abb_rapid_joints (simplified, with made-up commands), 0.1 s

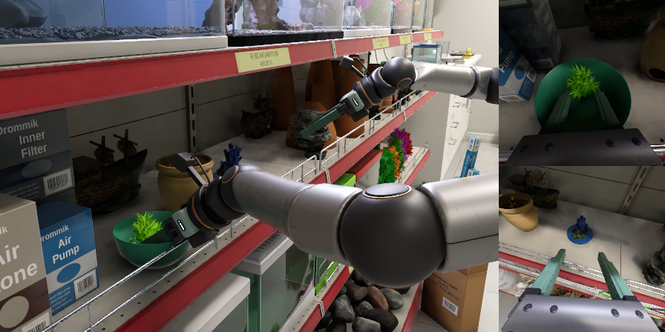R joints 86 55 -80 107 -129 57 49, 608 -212 139, 80 17 -57, 21 -98 0, 65. L joints 79 39 -90 76 -144 44 62, 710 243 20, 82 0 -57, 0 -100 0, 39. Torso joints 248. Camera 218 785 369, 46 -84 -29, -88 -48 0
T_ROB_R: MoveAbsJ [86.4,54.8,-79.6,106.9,-128.5,56.9,49.0], v10, fine, tool0;
T_ROB_R: g_MoveTo 64.5;
T_ROB_L: MoveAbsJ [79.3,38.5,-90.1,76.0,-143.8,43.6,62.4], v10, fine, tool0;
T_ROB_L: g_MoveTo 39.2;
Set_torso [248.0];

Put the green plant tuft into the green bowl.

T_ROB_L: MoveAbsJ [79.8,40.4,-89.7,79.5,-144.0,45.3,63.0], v150, fine, tool0;
